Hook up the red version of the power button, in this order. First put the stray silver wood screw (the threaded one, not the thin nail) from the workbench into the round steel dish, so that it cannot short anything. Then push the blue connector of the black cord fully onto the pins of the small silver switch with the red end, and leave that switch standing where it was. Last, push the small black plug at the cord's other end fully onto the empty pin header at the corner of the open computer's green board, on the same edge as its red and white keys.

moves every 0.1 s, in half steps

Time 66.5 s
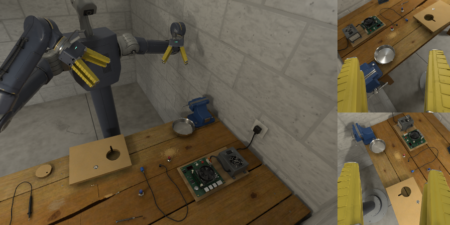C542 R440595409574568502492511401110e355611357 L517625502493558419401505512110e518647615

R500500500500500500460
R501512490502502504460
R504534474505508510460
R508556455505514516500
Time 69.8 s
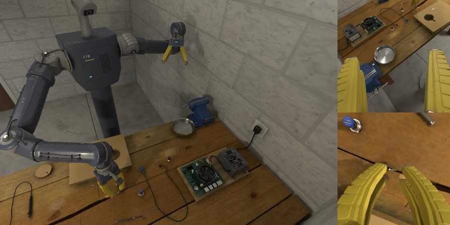C542 R450708341517597483429500430027e354651362 L517625502493558419401505512110e518647615

R497508484498500502500
R495516470
R497518466498500502500
R495518470498502502500
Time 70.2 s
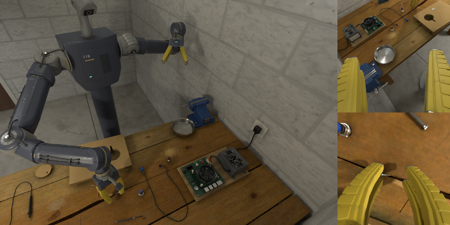C542 R449711336516597482429499430045e355651362 L517625502493558419401505512110e518647615

R498516482
R499516492498500500500
R500514496
R500512498
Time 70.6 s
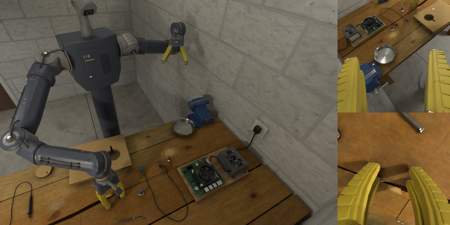C542 R449715333515597481428498430051e356653363 L517625502493558419401505512110e518647615

R500508500
hold
hold
R494504505
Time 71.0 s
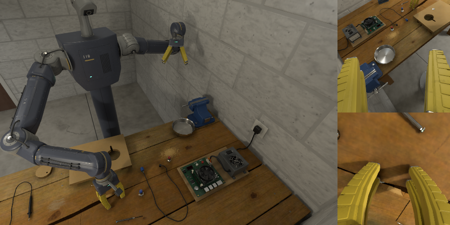C542 R449715333516597481428498430051e356653363 L517625502493558419401505512110e518647615

R491506509
R489506511
R491508511
R491508511
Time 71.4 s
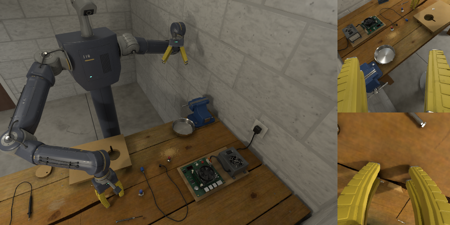C542 R448715335516597481428498430051e354653363 L517625502493558419401505512110e518647615

R489508511
R489510511
R491510509
R495508507
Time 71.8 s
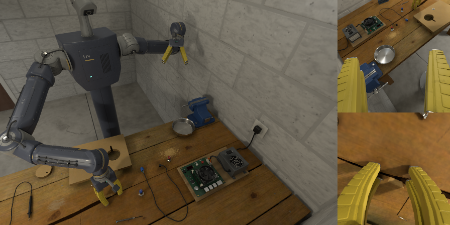C542 R445716337516597481428498430051e351654363 L517625502493558419401505512110e518647615

R498502502498500502460
R500490500498498502460
R502476502500494502460
R507476505502474504460
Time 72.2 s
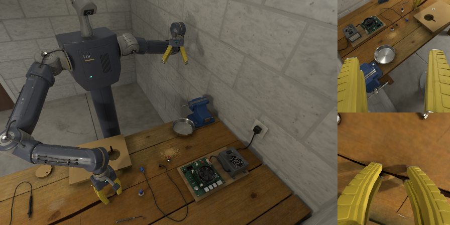C542 R445714337515597481429497429044e351652362 L517625502493558419401505512110e518647615

R511484509505454506462
R513488511507442505500
R515492513506438503500
R517492515504436502500
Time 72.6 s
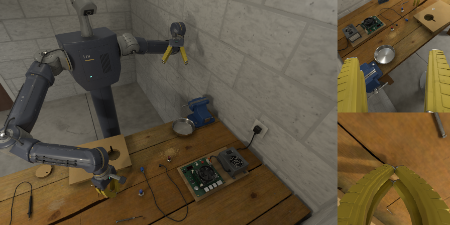C542 R448711340517598491464498407000e353647361 L517625502493558419401505512110e518647615

R516496517504436502500
R514496517504434498500
R512498517506436495500
R511498515504436496500
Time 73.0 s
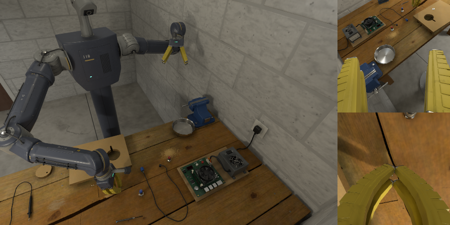C542 R451710343519598502507500400000e356644360 L517625502493558419401505512110e518647615

R511498515503436494500e512498501
R507500513503440492500
R503502510503448492500
R503502508501460492500
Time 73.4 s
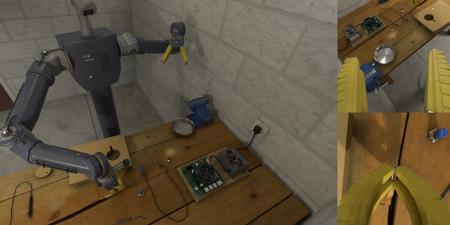C542 R453710346521597515554501416000e358643360 L517625502493558419401505512110e518647615

R503504506501472494500
R500502504502486498500
hold
R500500500
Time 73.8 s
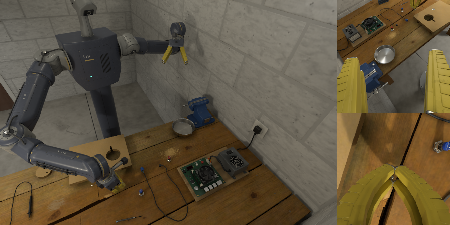C542 R453710347521596518565500424000e358643360 L517625502493558419401505512110e518647615

hold
R500502500500502500500
R502508500500512500500
R504516498500524500500
